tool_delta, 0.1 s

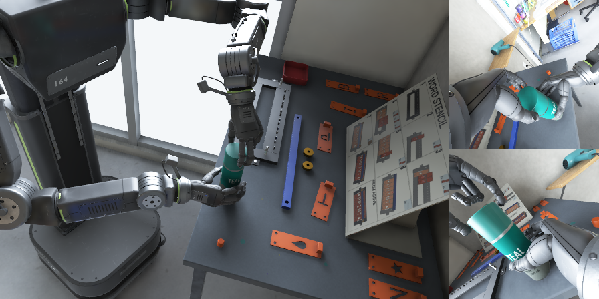R 102 708 570, 64 15 75, 76 0 -65, 59, tips 13 6 106, 18 77 106, 3 79 105, -10 79 102, -23 77 91. L 104 614 574, -1 100 0, -37 0 93, 58, tips 13 -6 105, 20 -76 106, 5 -76 105, -9 -34 55, -18 -33 50. Base. Camera 776, 9 73 68, 99 -12 0

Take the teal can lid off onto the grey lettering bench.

R500500522500500500501t500500500i500499500m500497500r500497500l500501500 L500500511500500500507t500505499i500498499m500498500r500500501l501500501 B500500500
